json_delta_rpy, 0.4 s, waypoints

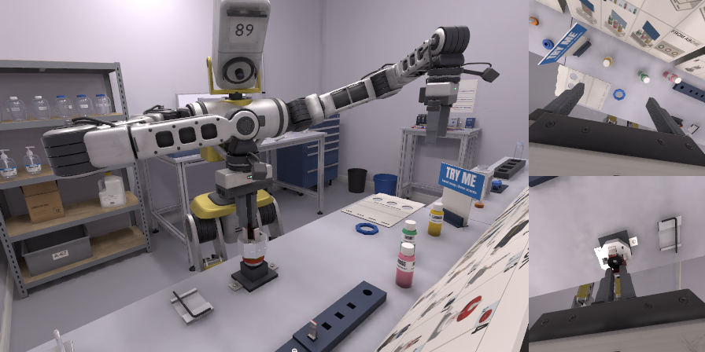R 351 -126 130, 0 0 -100, 13 -99 0, 11. L 460 341 281, 0 0 -100, 34 -94 0, 110. Base. Camera 860 -354 394, -84 45 -28, 48 87 -4

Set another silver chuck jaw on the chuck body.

{"right": {"position": {"x": -0.1, "y": 0.1, "z": 0.0}, "grip": 0.22}, "left": {"position": {"x": 0.0, "y": 0.0, "z": 0.1}}, "base": {"forward": -0.2, "left": 0.0, "turn_left": 0.0}}
